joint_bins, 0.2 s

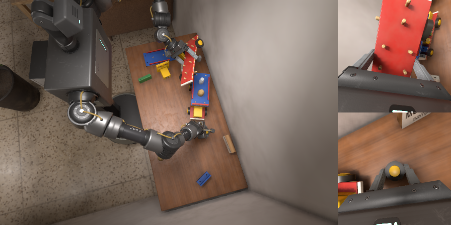R joints 71 25 -123 61 -24 -17 -50, 670 -291 18, 49 0 -87, 0 -100 0, 51. L joints 94 36 -120 126 -7 -52 -152, 560 84 326, 72 -48 -50, -51 12 -85, 100. Torso joints 883. Camera 402 -460 1310, 2 24 -97, 100 -7 0

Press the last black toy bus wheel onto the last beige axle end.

128 128 128 128 128 128 128 95 128 128 128 128 128 128 128 208 128
